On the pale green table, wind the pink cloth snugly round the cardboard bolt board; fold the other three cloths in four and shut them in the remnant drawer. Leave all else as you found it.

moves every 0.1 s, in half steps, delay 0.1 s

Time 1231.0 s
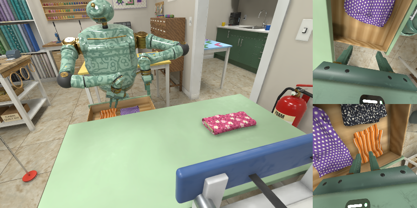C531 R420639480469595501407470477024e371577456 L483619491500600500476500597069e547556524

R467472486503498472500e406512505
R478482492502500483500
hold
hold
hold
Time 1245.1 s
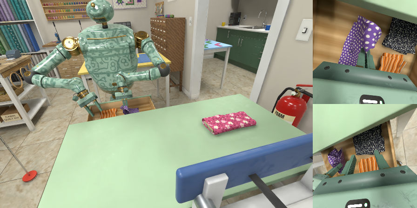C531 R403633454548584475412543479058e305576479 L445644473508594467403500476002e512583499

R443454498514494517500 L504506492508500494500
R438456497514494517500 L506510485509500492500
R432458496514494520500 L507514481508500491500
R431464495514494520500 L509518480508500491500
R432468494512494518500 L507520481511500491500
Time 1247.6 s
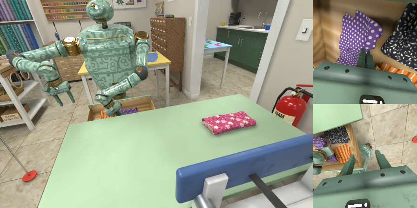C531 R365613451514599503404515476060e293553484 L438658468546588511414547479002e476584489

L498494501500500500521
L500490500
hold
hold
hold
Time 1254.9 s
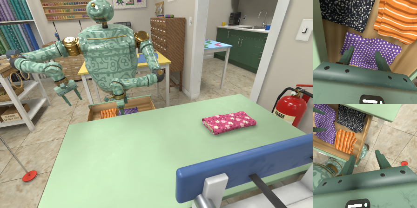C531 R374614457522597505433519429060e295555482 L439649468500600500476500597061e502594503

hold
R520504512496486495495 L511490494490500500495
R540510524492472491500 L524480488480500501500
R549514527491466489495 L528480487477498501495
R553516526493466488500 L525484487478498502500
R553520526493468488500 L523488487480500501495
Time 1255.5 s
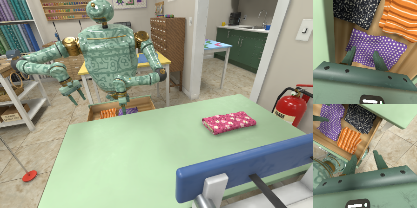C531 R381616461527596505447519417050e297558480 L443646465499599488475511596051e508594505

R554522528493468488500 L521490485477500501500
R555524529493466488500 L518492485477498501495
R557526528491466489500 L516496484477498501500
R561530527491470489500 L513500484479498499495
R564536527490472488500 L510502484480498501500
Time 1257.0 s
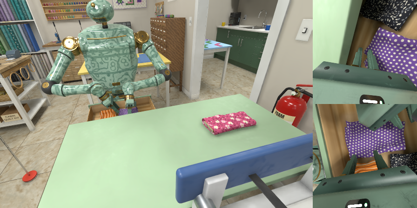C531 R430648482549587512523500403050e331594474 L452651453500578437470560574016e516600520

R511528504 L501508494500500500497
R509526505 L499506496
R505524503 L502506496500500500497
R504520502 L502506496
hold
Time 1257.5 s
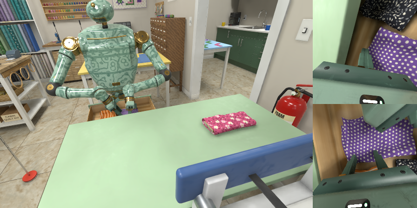C531 R433656483549586512524500403050e334598476 L453654452500577437470560574000e516600520

R500502500
hold
hold
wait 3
L503506497497500500500
L508512494494498499500
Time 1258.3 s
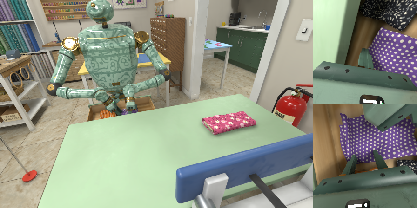C531 R434658483549586512524500403050e335599476 L453654451500577436470561573000e516600520

L508512494493498498500
L503510495
L502510496497500500500
L500508497497500500500
L500508500
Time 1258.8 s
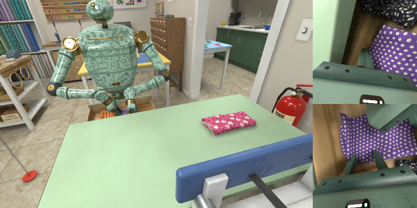C531 R434658483549586512524500403050e335599476 L454658449501574433470564570000e515601521

L500508500
hold
hold
L504504502
L505502503
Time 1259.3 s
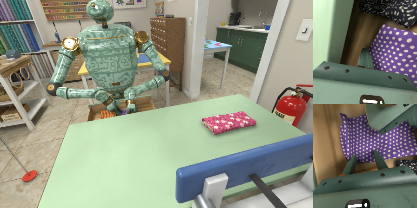C531 R434658483549586512524500403050e335599476 L454658449502574432470565570000e515601521

L509502505
L514502507
L515502509
L515502509
L515502511
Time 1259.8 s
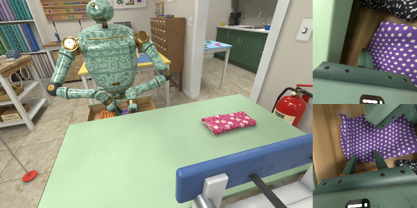C531 R434658483549586512524500403050e335599476 L457658451501574432470565570000e517601522

L515502511
L512502511
L512502511
hold
hold
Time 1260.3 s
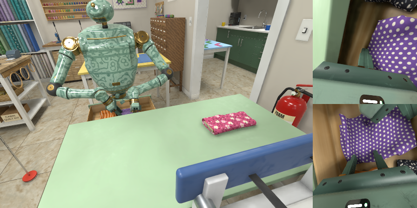C531 R434658483549586512524500403050e335599476 L460658454501574432470565570000e520600525

L501502502
hold
R500500500
R497490500
R494478499
R492470496
R489466496
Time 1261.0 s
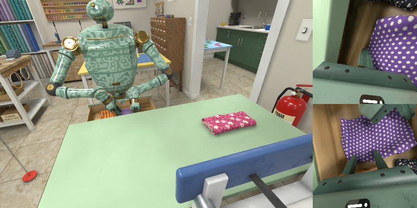C531 R433655483549586512524500403050e334598476 L460658454501574432470565570000e521600525

R485462494500500503500 L501500502
R478460492 L501498504504500499500
R466454487501502504500 L499492506
R453446481501504507500 L499484508504500499500
R444442476501502507500 L499476511506500501500e511490494
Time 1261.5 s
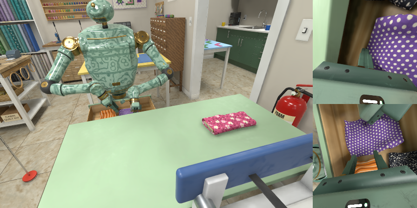C531 R427645480547587511523500403050e328591472 L460658454502575434470564571000e521599525

R437442474501502507500 L499472514506502501500
R433444472502504509500 L497472518512502498500
R435446471500508510500 L495470522517502499500
R432448471500510513500 L492466528523502499500
R429450471503512516500 L490462532527502498500
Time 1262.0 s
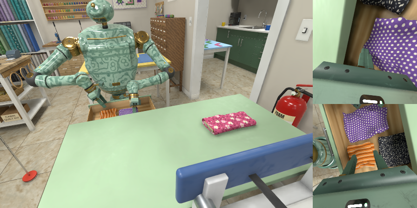C531 R410629473541591509518502402050e315577470 L459650459501581441471556577000e523597524

R426452467503514516500 L488458536529504497500
R425456466503514516500 L487454537530504499500
R428460469501512514500 L485452538530502499500
R432464468501514514500 L485452538533502499500e489472455
R435468468501514514500 L483450540536502499500
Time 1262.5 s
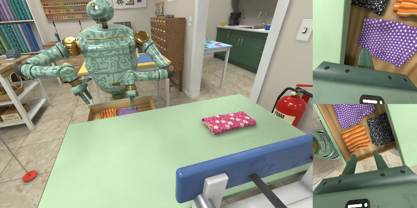C531 R390617464529595507506505400050e303561474 L456638468501594465475534590000e522594517

R436474470501514514500 L481450539536500499500
R437478471502516512500 L479448541537500501500
R444480473502514512500 L479450538534500500500
R467488486501508507500 L486468524521500501500
R489496496 L496488508
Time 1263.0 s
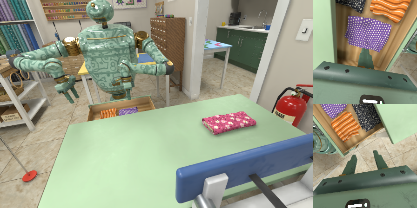C531 R373609456518598505491506401050e296553480 L451625479500600496476504597000e519581503

L500498503503500500500
R500500500498500501500
R500500500 L500500500
hold
B499500500
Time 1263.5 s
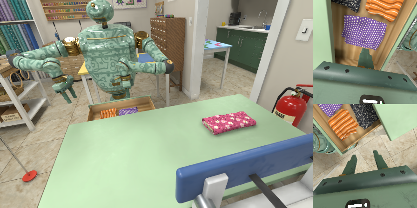C531 R371609455517598504490506401050e295552481 L451623480500600500476500597000e519579501

B491498500
B476494500
B462490500
B456488500
B459489500
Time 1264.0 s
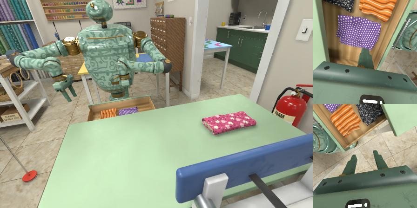C531 R367609463517598504490506401050e291553490 L446623489500600500476500597000e515579510

B469492500
B485496500
hold
hold
R502500499
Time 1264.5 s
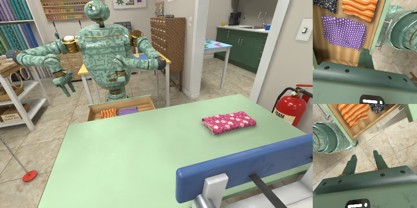C531 R360609476517598504490506401050e284552502 L439623501500600500476500597000e508579522

hold
hold
hold
L480504527500500500530
L461508553
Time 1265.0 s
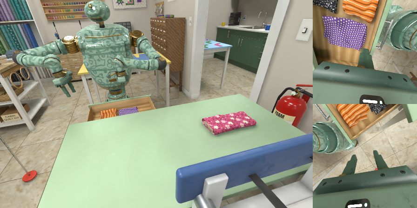C531 R360609476517598504490506401050e284552502 L439623501500600500476500597000e508579522

L458512556
L464518551
L473524543e477528504
L480528535e482532512
L486534530503500500500e490534519
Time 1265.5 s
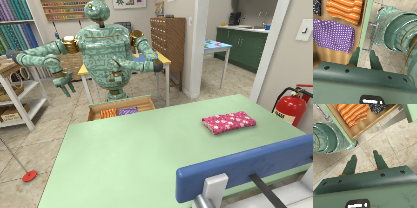C531 R360609476517598504490506401050e284553502 L430628514500600500476500597030e501583520

L492542525504500502500
L497554518504500502500
L499558514504500502500
L499536508
hold
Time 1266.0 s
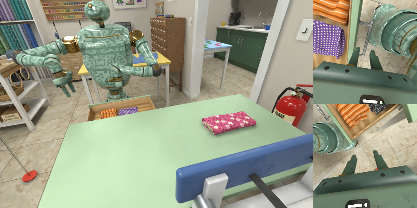C531 R360609476517598504490506401050e284552502 L427641520499600503476497597030e499594528

hold
hold
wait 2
L497498500
hold
hold
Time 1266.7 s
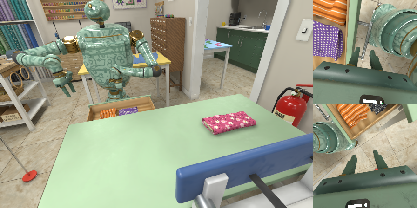C531 R360609476517598504490506401050e284552502 L427642520499600503476497597030e499594529

hold
L501522502
L501542504
L501546504e494530531
L500540503e495524528
L500534503e497518521
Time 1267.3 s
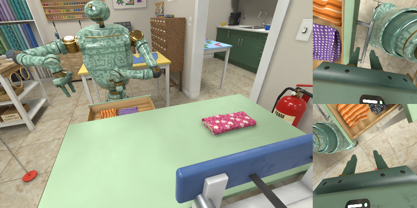C531 R360609476517598504490506401050e284553502 L427649521499600504476496597030e499599533

L500528503e497512515
L500524500e497510513
L500518500
L500510503
hold
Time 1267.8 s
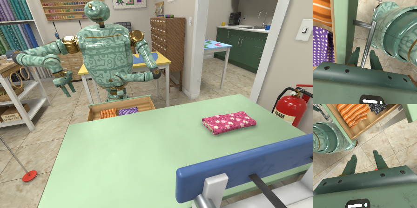C531 R360609476517598504490506401050e284553502 L427657521499600503476496597030e498602537

hold
hold
L500500500500500500470
hold
hold
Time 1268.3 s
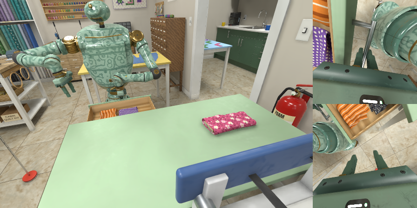C531 R360609476517598504490506401050e284553502 L427657521499600504476496597011e498602538

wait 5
L502498490499500498500
L505498481496500498500
L509498467493500498500
L510498458490500498500
L511498454489500496500
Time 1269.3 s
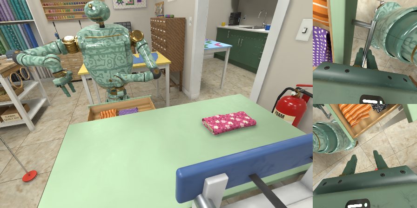C531 R360609476517598504490506401050e284553502 L428657518500600501476499597011e498602537

L512498451487500497500
L514498444487500497500
L516498440487500497500
L516498438486500496500
L516498438486500496500
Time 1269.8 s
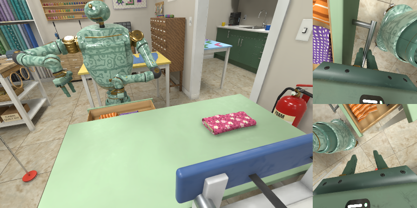C531 R360609476517598504490506401050e284553502 L431657505502600493476507597011e498600534

L516498438487500497500
L515498436487500497500
L514498439486500496500
L514498442486500496500
L513498440487500497500
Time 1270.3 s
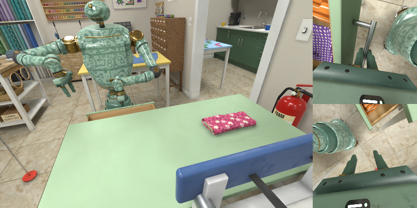C531 R360609476517598504490506401050e284553502 L435657490504598483477517596011e498598531

L514498439487500497500
L515496436486500496500
L513496437486500496500
L514496439485500497500
L513496440485500497500
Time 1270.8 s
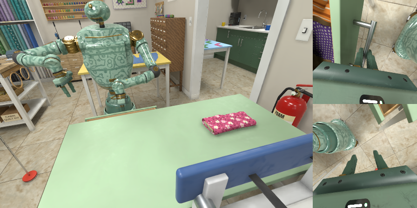C531 R360609476517598504490506401050e284553502 L439657475507596474477527593011e496596527

L512496443486500496500
L511496447487500497500
L509496454487500497500
L508496460487500497500
L506496464490500498500
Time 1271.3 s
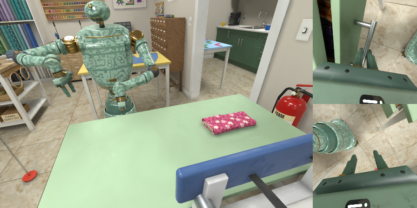C531 R360609476517598504490506401050e284553502 L442657462509593464478537590011e494594525

L506496466492500499500
L504496471492500499500
L504496476
L502496483
hold
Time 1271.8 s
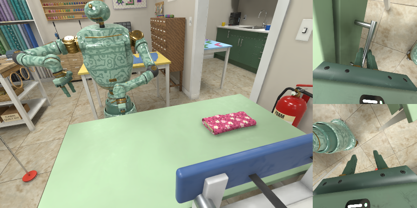C531 R360609476517598504490506401050e284553502 L443657456510591461478541589011e493593523

hold
hold
L500496487
L502496480
L503496479
L502496483
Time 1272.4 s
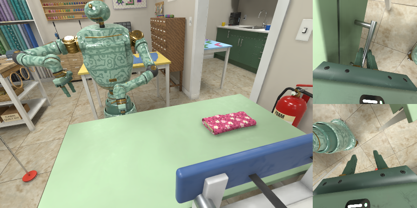C531 R360609476517598504490506401050e284553502 L444657454510591461478541589011e492593522

L502496483
L501496486
L500496487
L500496487
hold
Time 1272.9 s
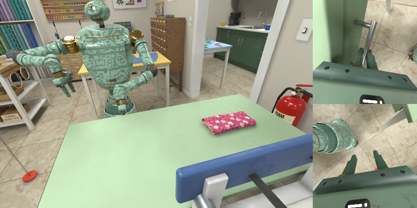C531 R360609476517598504490506401050e284553502 L444657452510591460478541589011e491592521

hold
hold
L499496493497500500518
L497496497
hold
hold
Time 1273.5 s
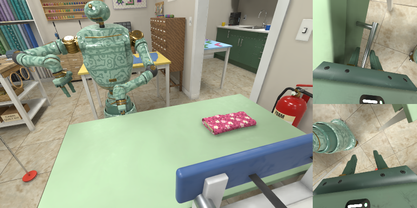C531 R360609476517598504490506401050e284553502 L444657451510591460478542588029e491592521

L500500503
hold
hold
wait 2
L499484506
L499470511
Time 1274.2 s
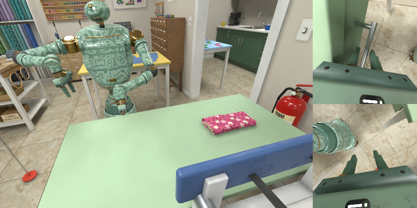C531 R360609476517598504490506401050e284553502 L444657451510591459478542588029e491592521

L497462515
L497462521
L493460526
L491458533
L490454545503500500500
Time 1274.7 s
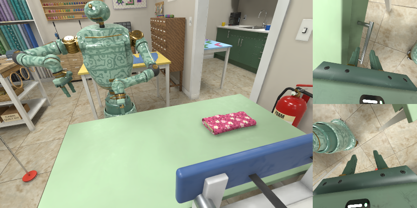C531 R360609476517598504490506401050e284553502 L443647456510591459478542588029e495591522

L488456549
L493472532
hold
hold
hold
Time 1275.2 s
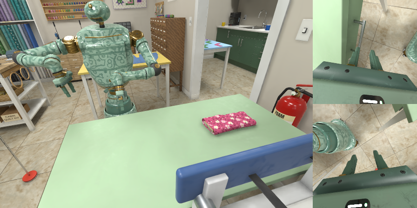C531 R360609476517598504490506401050e284553502 L441639465510591460478541588029e498590523

R500498500500500500540 L509478524506500501540e517486499
R500498500500500500540 L518456547513500503540
R501498502500500500540 L522448557513500503540
R500500503500500500528 L523448559513500503540
L522450557514500504539
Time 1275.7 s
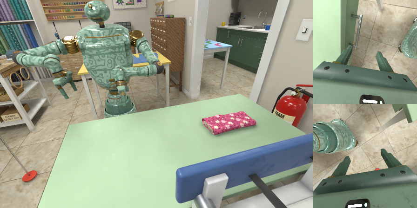C531 R360609476517598504490506401091e284553502 L444631473508594466477535591071e504586524

L523448556514500504500
L523448556514500501500
L523450559514500501500
R500498500 L523450559515500503500
L522452555513500503500
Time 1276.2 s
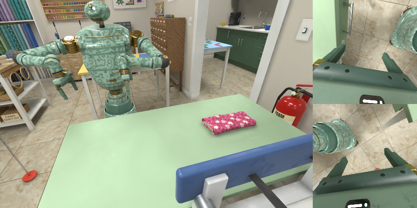C531 R360609476517598504490506401110e284553502 L450617489505597477477524594110e514576525

L512470534508500501500
hold
L501498502
hold
hold
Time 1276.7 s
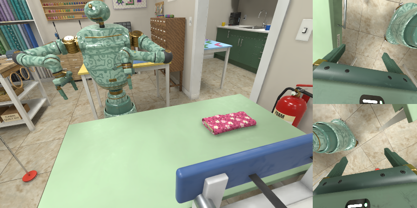C531 R360609476517598504490506401110e284553502 L453611496504598483477517596110e519568526

hold
hold
R500500503
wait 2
R500498500
hold
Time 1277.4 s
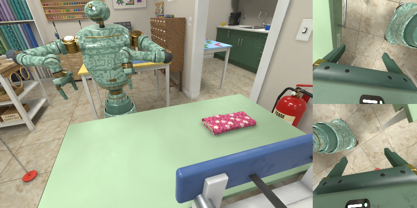C531 R360609476517598504490506401110e284553502 L453610496504599483477517596110e519568526

hold
hold
hold
hold
hold
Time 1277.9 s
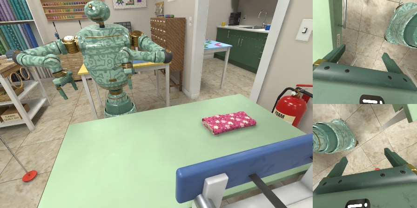C531 R360609476517598504490506401110e284552502 L453610496504599483477517596110e519568526

done
